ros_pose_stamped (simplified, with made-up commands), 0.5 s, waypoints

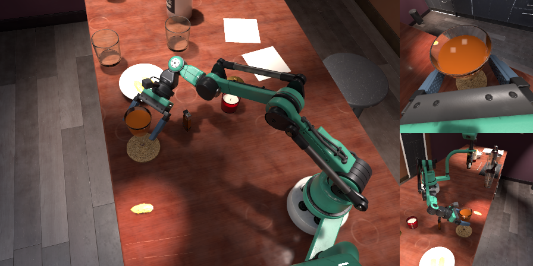R 477 85 106, 9 84 -53, 99 -10 0, 76. Camera 162 415 810, 22 -48 -85, -86 -50 6
pose: {position: {x: 0.4765, y: 0.0851, z: 0.1062}, orientation: {x: -0.650, y: -0.586, z: -0.361, w: 0.324}}
gripper: {position: 0.0759}

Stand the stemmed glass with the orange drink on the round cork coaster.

pose: {position: {x: 0.4757, y: 0.0759, z: 0.1089}, orientation: {x: -0.650, y: -0.585, z: -0.361, w: 0.324}}
gripper: {position: 0.0760}
